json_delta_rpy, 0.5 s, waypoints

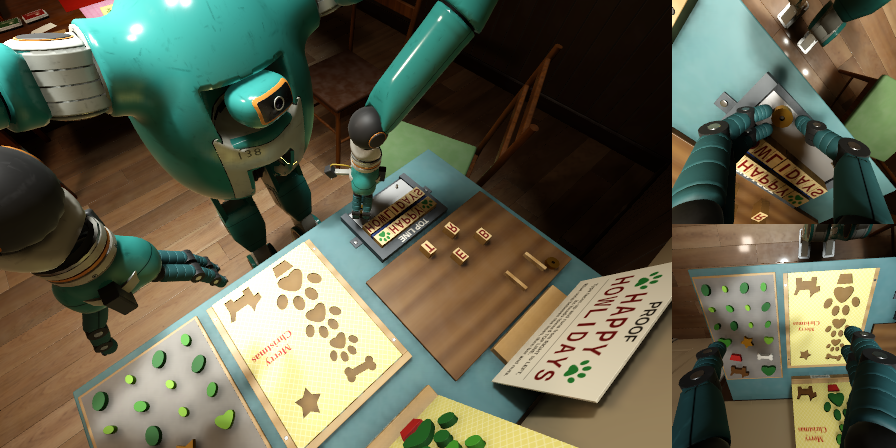R 372 -289 264, 0 0 -100, 0 100 0, 126, tips 0 -75 146, 12 74 147, -12 74 147. L 304 124 44, -1 0 -100, -70 72 1, 25, tips 0 21 146, 12 -21 147, -12 -20 147. Base. Camera 617 -188 664, -43 32 -85, 63 78 -3

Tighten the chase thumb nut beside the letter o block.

{"right": {"position": {"x": -0.2, "y": -0.3, "z": 0.9}, "rotation": {"roll": 0.0, "pitch": -0.1, "yaw": 0.0}}, "left": {"position": {"x": 0.1, "y": -1.9, "z": 4.1}, "rotation": {"roll": 0.2, "pitch": 0.0, "yaw": 63.1}, "grip": 0.20, "thumb": {"thumb_x": 0.0, "thumb_y": 0.5, "thumb_z": 0.0}, "index": {"index_x": 0.0, "index_y": 0.7, "index_z": -0.2}, "middle": {"middle_x": 0.0, "middle_y": 0.6, "middle_z": -0.1}}}
